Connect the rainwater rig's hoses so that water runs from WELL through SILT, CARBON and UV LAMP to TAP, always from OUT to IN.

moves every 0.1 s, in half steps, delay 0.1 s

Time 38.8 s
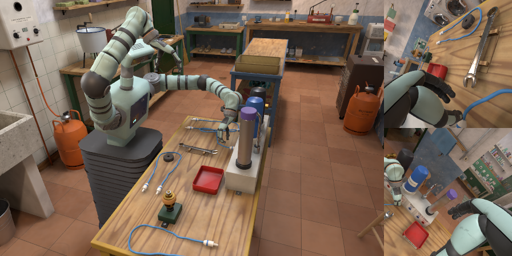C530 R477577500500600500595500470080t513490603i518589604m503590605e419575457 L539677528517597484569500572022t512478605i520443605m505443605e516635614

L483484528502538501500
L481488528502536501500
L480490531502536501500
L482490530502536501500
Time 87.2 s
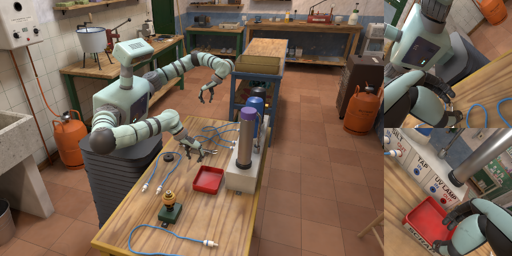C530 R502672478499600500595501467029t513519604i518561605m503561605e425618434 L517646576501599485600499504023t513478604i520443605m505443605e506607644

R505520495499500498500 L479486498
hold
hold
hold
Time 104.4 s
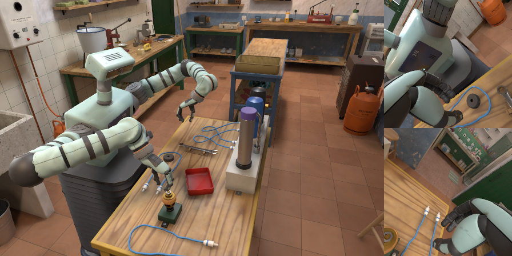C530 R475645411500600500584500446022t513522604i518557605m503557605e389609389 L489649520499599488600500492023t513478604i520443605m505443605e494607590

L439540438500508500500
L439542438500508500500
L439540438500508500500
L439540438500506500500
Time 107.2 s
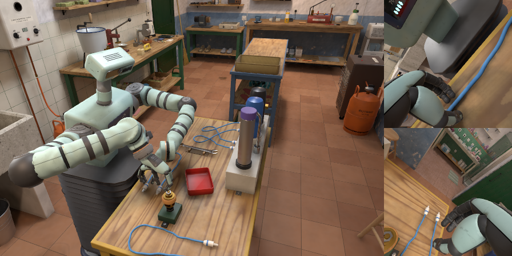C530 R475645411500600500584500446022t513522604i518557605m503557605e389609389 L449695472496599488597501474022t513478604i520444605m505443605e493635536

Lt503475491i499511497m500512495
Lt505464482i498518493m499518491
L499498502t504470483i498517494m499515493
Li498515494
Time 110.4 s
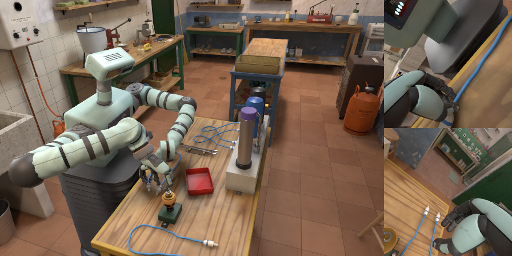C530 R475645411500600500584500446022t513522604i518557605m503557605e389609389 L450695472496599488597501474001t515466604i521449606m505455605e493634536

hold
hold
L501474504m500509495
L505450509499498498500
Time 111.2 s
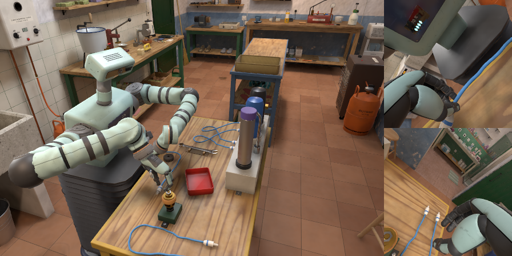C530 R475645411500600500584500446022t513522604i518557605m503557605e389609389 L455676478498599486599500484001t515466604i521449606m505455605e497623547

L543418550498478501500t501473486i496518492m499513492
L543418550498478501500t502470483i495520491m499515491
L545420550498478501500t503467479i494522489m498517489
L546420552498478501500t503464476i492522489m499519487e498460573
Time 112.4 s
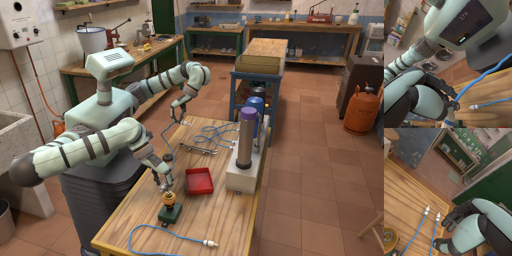C530 R475645411500600500584500446022t513522604i518557605m503557605e389609389 L490631489506598482594501535000t516465603i522449606m505456604e495602572

L558556461498478499500
L553578489497478497500
L548590507497478497500
L544592515497478497500
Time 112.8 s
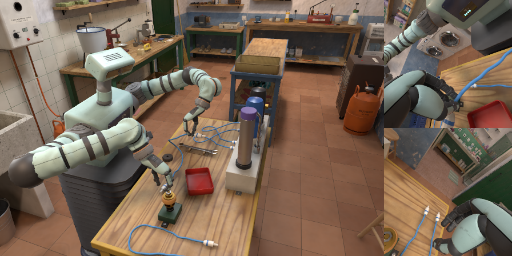C530 R475645411500600500584500446022t513522604i518557605m503557605e389609389 L502647485510598482587500550000t516465603i522449606m505456604e498611571

L542590517497476497500
L542590515498476499500
L542590515498478499500
L542590515497478497500t502467480i493523490m499516490
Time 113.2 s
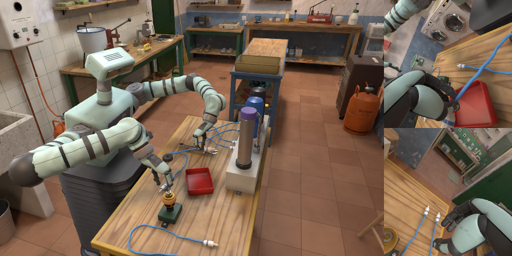C530 R475645411500600500584500446022t513522604i518557605m503557605e389609389 L512667488514597482577500564000t516465603i522449606m505456604e501622577

L541590511497480497500t503464476i493525488m499518488
L538586508499484498500
L528568503499490498500
L516542498
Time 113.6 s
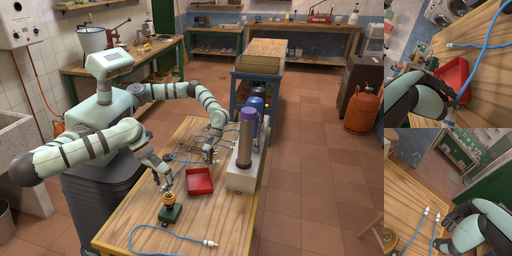C530 R475645411500600500584500446022t513522604i518557605m503557605e389609389 L520685490517597484569500573000t515465604i521449607m504457604e501630578

L508520500t503466479i494524489m499516490
Lt503465478
Lt504464476i494525488m499517489
hold
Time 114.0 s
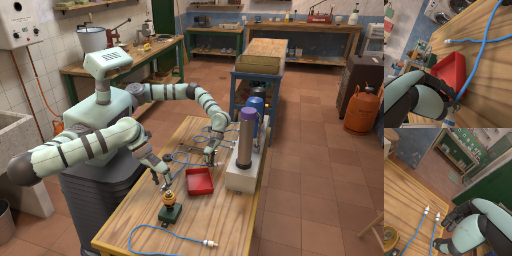C530 R474645411500600500584500446022t513522604i518557605m503557605e389609389 L521688489518597483568500573000t516465604i522449607m505457605e502633577

Lt503465478i493524489m498517489
Lt501471484i494521491m499513492
L491490505t500478490i495517494m499510495
L492490502t499482492i495515494m499508495
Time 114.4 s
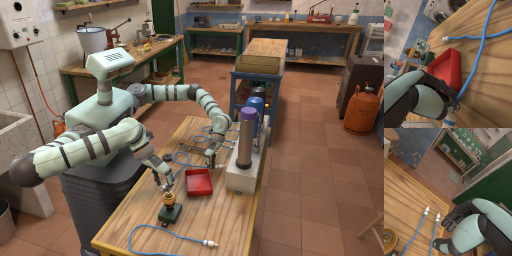C530 R475645411500600500584500446022t513522604i518557605m503557605e389609389 L521689489518597483568500573000t516466604i523450607m504456605e502634577

L496492501t499481492i495514495m500509495
hold
L499496502i497516494
L497496503
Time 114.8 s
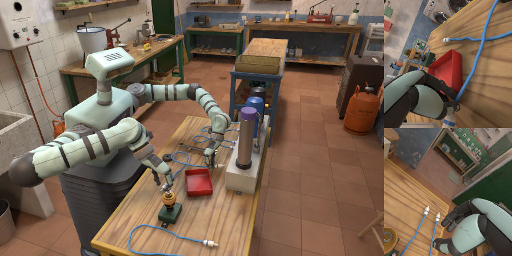C530 R475645411500600500584500446022t513522604i518557605m503557605e389609389 L521688489518597483568500573000t516465604i521449607m504457605e502633577

hold
hold
hold
hold
L504498499
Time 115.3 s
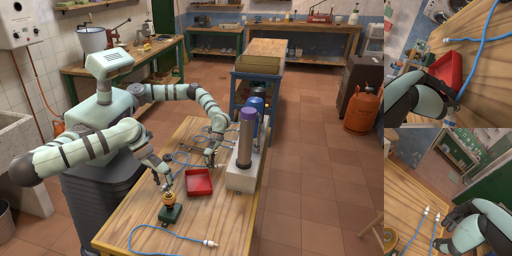C530 R475645411500600500584500446022t513522604i518557605m503557605e389609389 L521688489518597483568500573000t516465604i521449607m504457605e502633577

L511498495
L512500490
L509500489
L505502488
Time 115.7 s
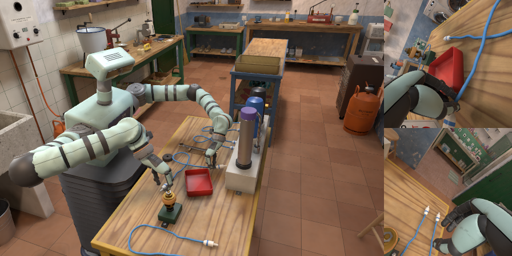C530 R475645411500600500584500446022t513522604i518557605m503557605e389609389 L523688488518597483568500573000t516465604i521449607m504457605e502634575

L503502489
L504502493
L505498496
L506496500
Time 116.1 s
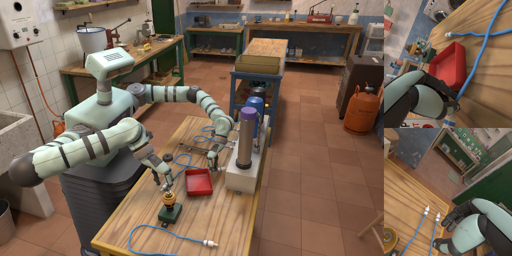C530 R475645411500600500584500446022t513522604i518557605m503557605e389609389 L525689485518597483568500573000t516465604i521449607m504457605e502635571

L507496502
L505494505
L504492507
L507492509t500479490m500510494
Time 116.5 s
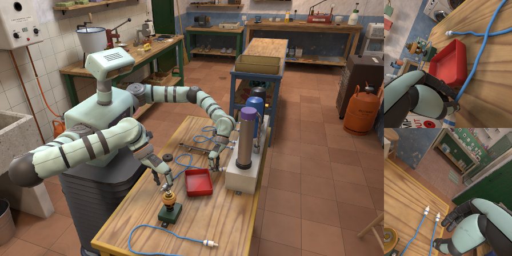C530 R475645411500600500584500446022t513522604i518557605m503557605e389609389 L526689485518597483568500573000t516465604i521449607m504457605e502635571

L509492510t500475488i495519493m500512493
L511492509t501472484i495521491m499514491
L513494509t501469481i495523490m498516490
L515492508t503466478i497525488m499518488
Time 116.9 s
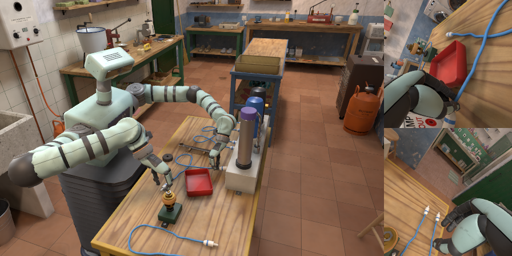C530 R475645411500600500584500446022t513522604i518557605m503557605e389609389 L527688486517597483569500573000t515464604i517449607m504456605e502634571

L519492507t504464475i498527487m499520487
L520496505
L519498501
L518498499t502464475
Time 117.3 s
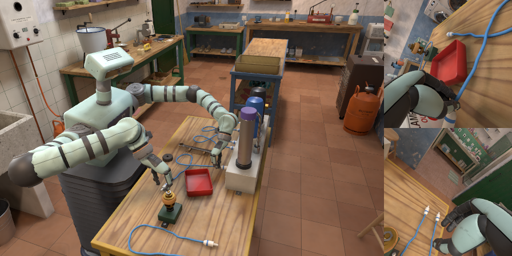C530 R475645411500600500584500446022t513522604i518557605m503557605e389609389 L529687487517597483569500573000t518464604i520449607m506455606e502634570

L522498498
L528500496
L536500494
L528502496
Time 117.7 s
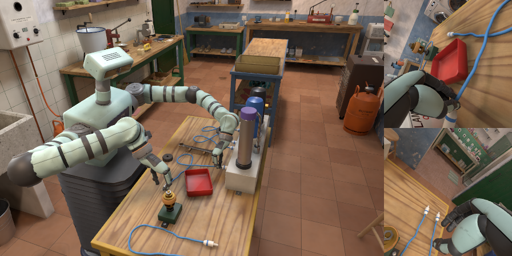C530 R474645411500600500584500446022t513522604i518557605m503557605e389609389 L531687487517597483569500573000t518464604i521449607m506455606e502634568

L523502500
L511502503
L498502507
L493502506
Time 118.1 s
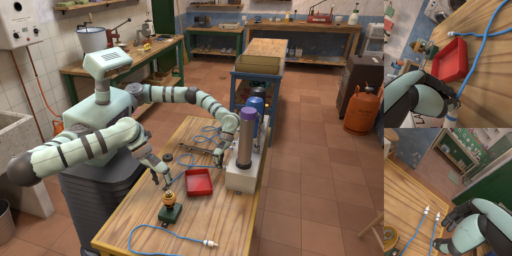C530 R474645411500600500584500446022t513522604i518557605m503557605e390609389 L531687487517597483569500572000t519463603i521448607m505456606e502634569

L491500507
L495498505
L502498501
hold
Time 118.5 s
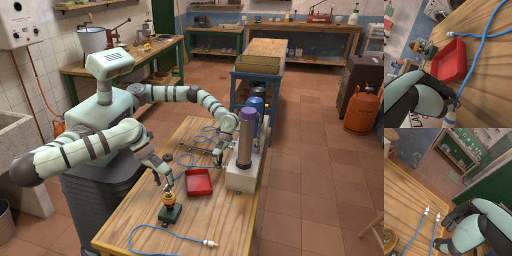C530 R475645411500600500584500446022t513522604i518557605m503557605e389609389 L530687487518597483569500573000t519463604i521449607m505456605e502634570

hold
hold
hold
L499498502
hold
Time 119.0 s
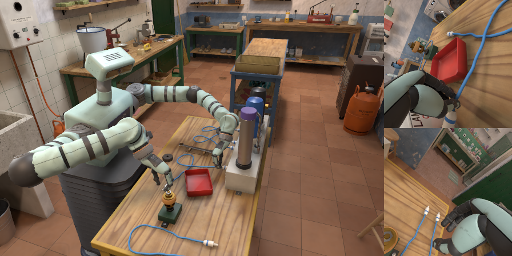C530 R475645411500600500584500446022t513522604i518557605m503557605e389609389 L530687487518597483569500573000t519463604i521449607m505456605e502634570

hold
hold
L501498502500500500500t500467478i494526488m498518488
Lt498481489i497516493m499508494
Lt495503499i499502498m500494499
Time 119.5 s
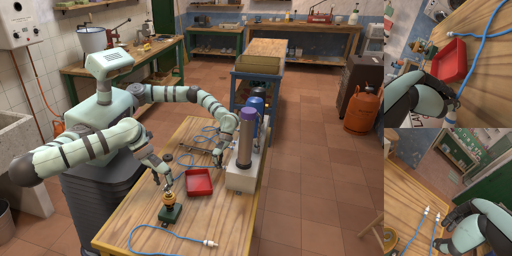C530 R475645411500600500584500446022t513522604i518557605m503557605e389609389 L530687487518597483569500573000t519463604i521449607m505456605e502634570

Lt494514501i499495498m500487500
Lt493516501i499494498m501486500
Lt492517501i499493499m501490501
Lt497508500i500497500m500497500
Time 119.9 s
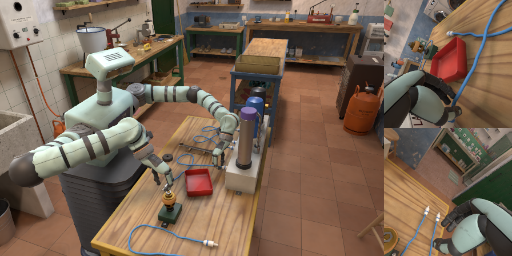C530 R475645411500600500584500446022t513522604i518557605m503557605e389609389 L531687487518597483569500573021t513477604i520444605m505443605e502634570

Lt500501500
Lm500501500
Li500501500
L497490503
L493470504
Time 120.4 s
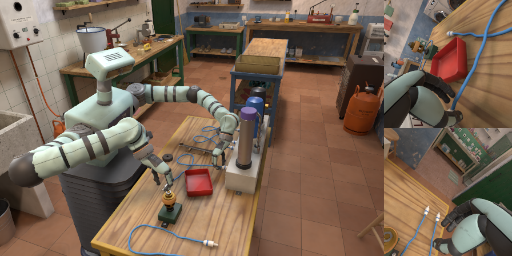C530 R475645411500600500584500446022t513522604i518557605m503557605e389609389 L530687487518597483569500573023t513478604i520443605m505443605e502634570

L485452504500504500500
L474446503501518502500
L465452500502530501500
L457464495503534503500
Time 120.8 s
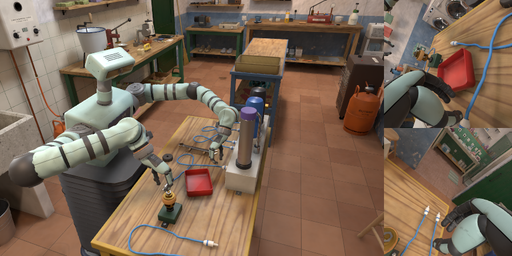C530 R475645411500600500584500446022t513522604i518557605m503557605e389609389 L525676487515597482577500564022t513478604i520443605m505443605e502628570

L455476494503536503500
L452484493502536501500
L450488491502536501500
L448490494505536503500
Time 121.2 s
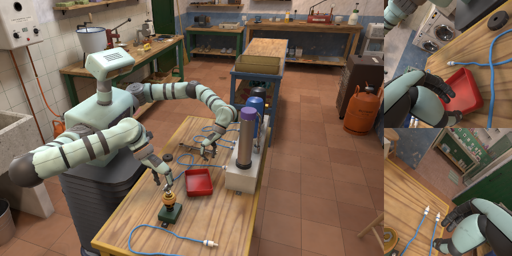C530 R475645411500600500584500446022t513522604i518557605m503557605e389609389 L515673484509598481591500541022t513478604i520443605m505443605e501625564

L448492492504538501500
L449494489502538501500
L450496491504536501500
L450498491504536501500
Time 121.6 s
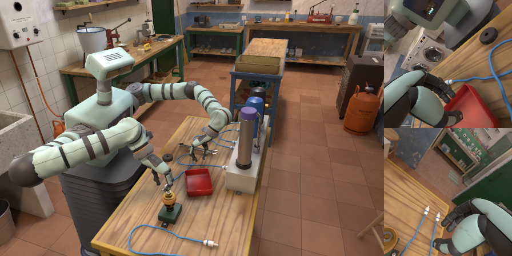C530 R475645411500600500584500446022t513522604i518557605m503557605e389609389 L504672481503598482599500513022t513478604i520443605m505443605e500623556

L449498489502536501500
L449498489502536499500
L450500491504536499500
L450502491504536499500
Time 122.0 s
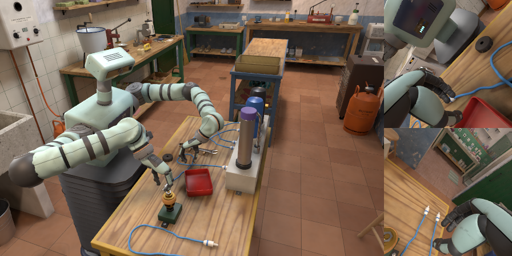C530 R475645411500600500584500446022t513522604i518557605m503557605e389609389 L493672478498599485599500485022t513478604i520443605m505443605e497621548

L449506489504536499500
L449508489504536499500
L452512491504536499500
L454516492504536499500
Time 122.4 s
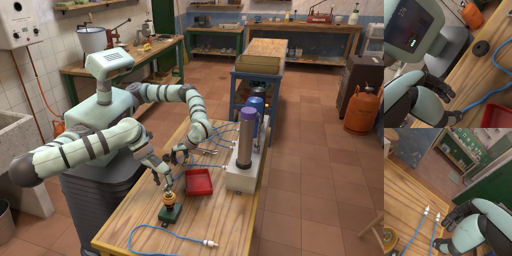C530 R475645411500600500584500446022t513522604i518557605m503557605e389609389 L482675475495599489591500459022t513478604i520443605m505443605e493620538

L456518492502530499500
L461518494500518500500
L472516497
L485508500
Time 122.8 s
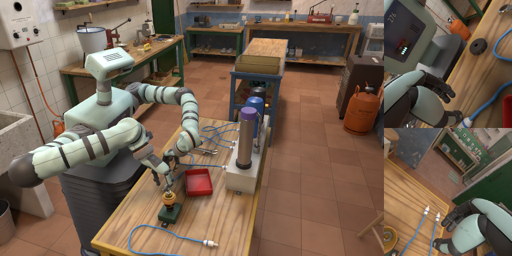C530 R475645411500600500584500446022t513522604i518557605m503557605e389609389 L475679473494599491584500445022t513478604i520443605m505443605e490621533

hold
hold
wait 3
L501500504
L503502503
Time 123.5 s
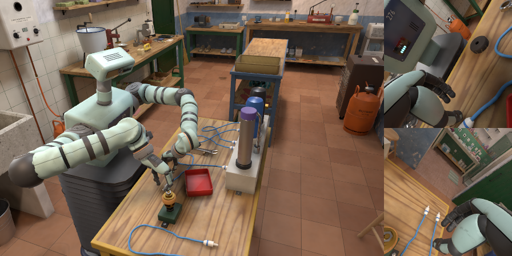C530 R475645411500600500584500446022t513522604i518557605m503557605e389609389 L474680473494599491584500445022t513478604i520443605m505443605e490622532

L503502503
hold
L499498502
hold
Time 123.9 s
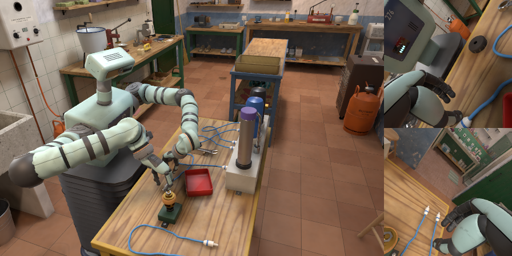C530 R475645411500600500584500446022t513522604i518557605m503557605e389609389 L475681473494599491584500446022t513478604i520443605m505443605e490622532

hold
L499508502
L502526499
L503544497498500501500
L501558498
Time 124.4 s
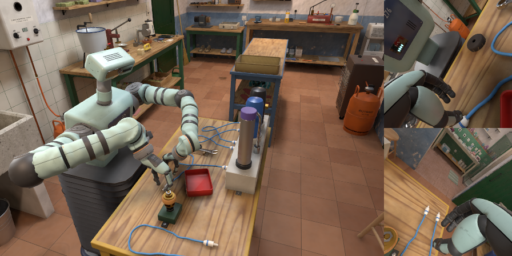C530 R475645411500600500584500446022t513522604i518557605m503557605e389609389 L475685472494599491584500446022t513478604i520443605m505443605e490626531

L500552500498500501500
L499532502
L499514504
hold
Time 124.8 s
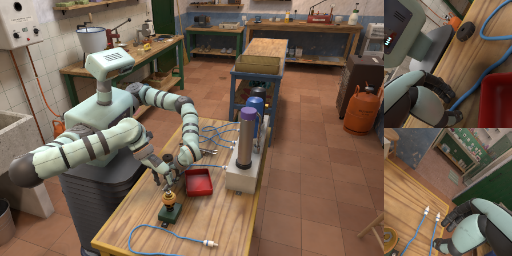C530 R475645411500600500584500446022t513522604i518557605m503557605e389609389 L476695472493599490584500445022t513478604i520443605m505443605e490632530

Lt500501500i500499500
Lt500496500i500503500m500505500
hold
Lm500505500
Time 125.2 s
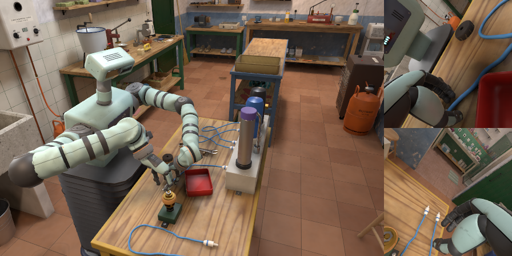C530 R475645411500600500584500446022t513522604i518557605m503557605e389609389 L476695472493599490584500445020t513477604i520444605m505445605e490632530

Lt500496500i500504500m500505500
Li500504500m500505500
Lt500497500i500504500m500505500
Lt500497500i500505500m500505500
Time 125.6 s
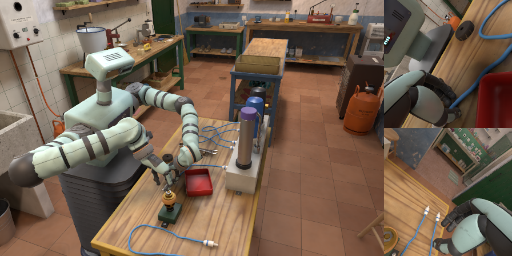C530 R475645411500600500584500446022t513522604i518557605m503557605e389609389 L476695472493599490584500445011t513473604i520447605m505451605e490632530

Lt500497500i500505500m500505500
Lt500496500i500505500m500505500
Li500506500m500506500
Lt500494500i500506500m500506500
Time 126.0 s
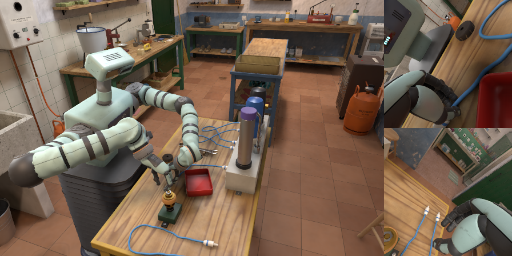C530 R475645411500600500584500446022t513522604i518557605m503557605e389609389 L476695472493599490584500445006t513472605i520451606m506455606e490632530

Lt500493499i500507499m500506499
Lt500497499i500507499m499502499
Li499507498m499501498
Lt501485496i498506498m498508496
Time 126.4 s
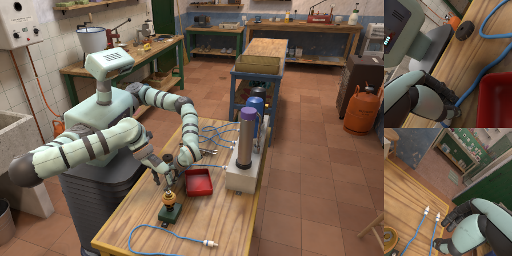C530 R475645411500600500584500446022t513522604i518557605m503557605e389609389 L476695472493599490584500445003t513473606i521456606m506457607e490631530

Lt503470487i496512494m498516491
L499500502t506457476i494518490m497522486
Lt507456472i492519489m497523484
Lt506455472i491518490
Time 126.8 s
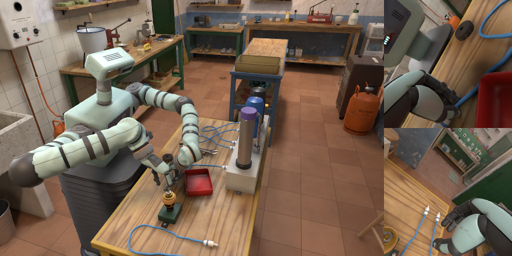C530 R475645411500600500584500446022t513522604i518557605m503557605e389609389 L476695472493599490584500445002t513472605i523458605m505457607e490631530

Li492521488
hold
hold
Lt507457473
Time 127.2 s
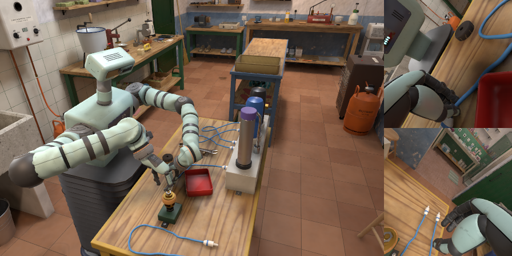C530 R475645411500600500584500446022t513522604i518557605m503557605e389609389 L476695472493599490584500445001t512471605i521456606m506459607e490631530

hold
L497492503
L499472502
L504442505500496500500
